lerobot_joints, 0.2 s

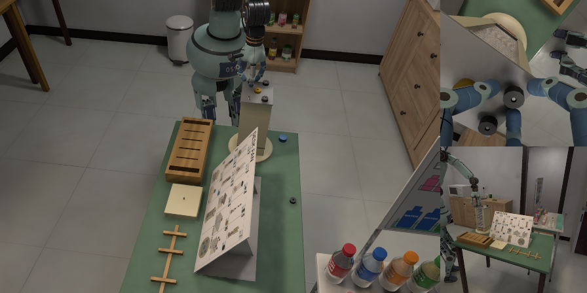R joints 15 16 114 2 44 -169, 419 -108 313, 2 0 -100, -89 45 -2, 35, tips 0 -25 147, 22 12 146, -22 13 147. Torso joints 315. Base. Camera 1316 -690 1041, -62 32 -72, 44 90 3
{"j1.pos": 14.8, "j2.pos": 15.8, "j3.pos": 114.4, "j4.pos": 2.2, "j5.pos": 44.2, "j6.pos": -169.4, "grip.pos": 24, "thumb_x.pos": 0.0, "thumb_y.pos": -25.2, "thumb_z.pos": 146.6, "index_x.pos": 22.0, "index_y.pos": 12.4, "index_z.pos": 146.4, "middle_x.pos": -22.2, "middle_y.pos": 12.7, "middle_z.pos": 146.8, "t1.pos": 314.6, "forward.pos": 0.0, "left.pos": 0.0, "turn_left.pos": 0.0}

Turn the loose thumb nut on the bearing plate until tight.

{"j1.pos": 14.8, "j2.pos": 15.8, "j3.pos": 114.4, "j4.pos": 2.2, "j5.pos": 44.2, "j6.pos": -169.4, "grip.pos": 20, "thumb_x.pos": 0.0, "thumb_y.pos": -20.2, "thumb_z.pos": 146.6, "index_x.pos": 18.0, "index_y.pos": 10.4, "index_z.pos": 146.3, "middle_x.pos": -17.2, "middle_y.pos": 9.7, "middle_z.pos": 146.8, "t1.pos": 314.6, "forward.pos": 0.0, "left.pos": -0.2, "turn_left.pos": 0.0}
